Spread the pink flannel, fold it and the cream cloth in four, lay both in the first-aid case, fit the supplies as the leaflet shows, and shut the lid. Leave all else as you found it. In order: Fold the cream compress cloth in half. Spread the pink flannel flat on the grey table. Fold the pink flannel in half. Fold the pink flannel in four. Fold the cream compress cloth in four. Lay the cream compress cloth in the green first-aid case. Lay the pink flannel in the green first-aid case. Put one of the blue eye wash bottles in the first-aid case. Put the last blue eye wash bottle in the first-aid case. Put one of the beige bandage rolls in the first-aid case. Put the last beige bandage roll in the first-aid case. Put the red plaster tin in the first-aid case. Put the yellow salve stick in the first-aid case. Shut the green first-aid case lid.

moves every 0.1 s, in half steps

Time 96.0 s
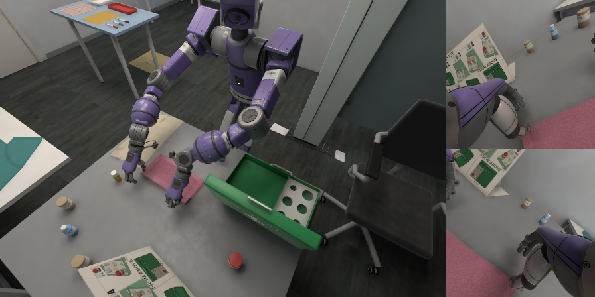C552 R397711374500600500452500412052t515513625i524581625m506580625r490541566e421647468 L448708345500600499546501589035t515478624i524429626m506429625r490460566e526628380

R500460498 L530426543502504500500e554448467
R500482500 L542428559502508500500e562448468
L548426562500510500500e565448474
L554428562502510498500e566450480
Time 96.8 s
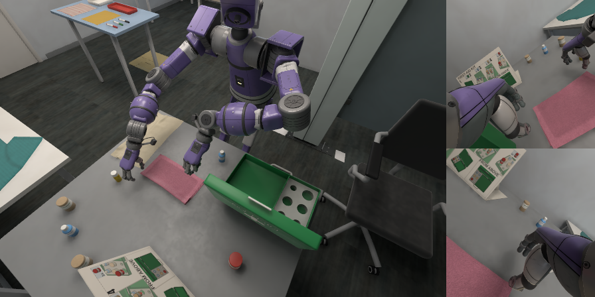C552 R397707374500600500452500412052t515513625i524581625m506580625r490541566e419645469 L470675366499600499557501582035t515478624i524429626m506429625r490460566e554607371

L574422525502510498500e583456506
L575420517502512500500e592456513
L580424508502512500500e597468520
Re494498501 L583426502502512498500e604476527
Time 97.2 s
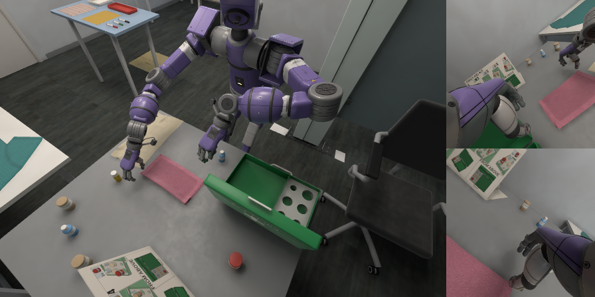C552 R397707374500600500452500412052t515513625i524581625m506580625r490541566e419646469 L484661369499600500563501578035t515478624i524429626m506429625r490460566e574598373

L588432497500512498500e609484537
L592436490500514500500
L595454488502514498500
L597464484502516498500
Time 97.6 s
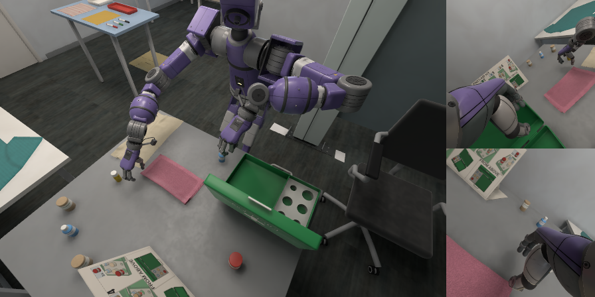C552 R397707374500600500452500412052t515513625i524581625m506580625r490541566e418645469 L507647367500600500571500570035t515478624i524429626m506429625r490460566e598598383

L585482485500514500500
L567498489500510500500
L541504493500508498500
L518504496
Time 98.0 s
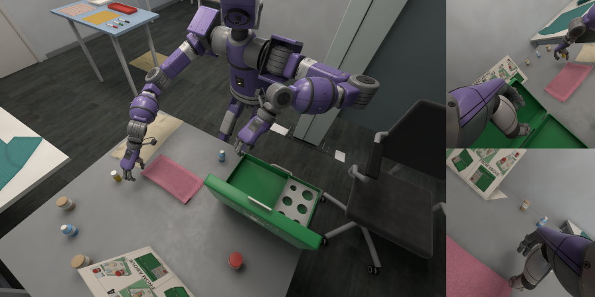C552 R397707374500600500452500412052t515513625i524581625m506580625r490541566e418645469 L519646365500600499576501565035t515478624i524429626m506429625r490460566e612604393

L504502498502500500500
L500500500
hold
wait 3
B503503502
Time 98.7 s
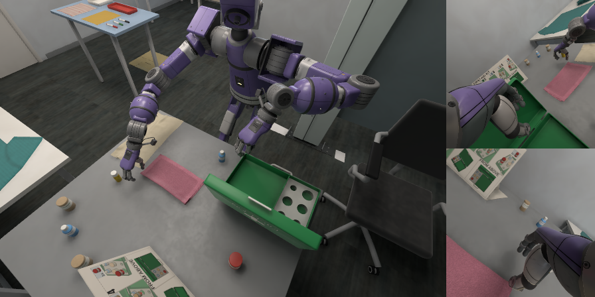C552 R397707374500600500452500412052t515513625i524581625m506580625r490541566e418645469 L519646365500600500576500565035t515478624i524429626m506429625r490460566e612604394

B510509506
B518517512
B523523516
B522522516
